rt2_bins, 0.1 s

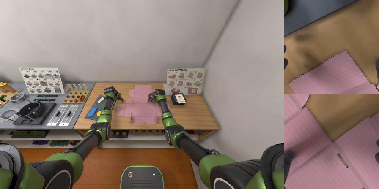R 721 -127 34, 18 -19 -96, -50 -86 8, 126, tips 0 -69 148, 12 74 147, -12 74 147. L 698 262 31, -8 17 -98, 76 -63 -17, 126, tips 0 76 145, 12 -74 147, -12 -74 147. Base. Head 0 48. Camera 114 1 838, 67 0 -74, 0 -100 0

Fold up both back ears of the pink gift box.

0 128 128 127 128 128 128 1 128 127 127 128 128 128 128 128 128 128 128 128 128 128 128 0 128 128 128 128 128 128 128 128 128 128 128 128 128 128
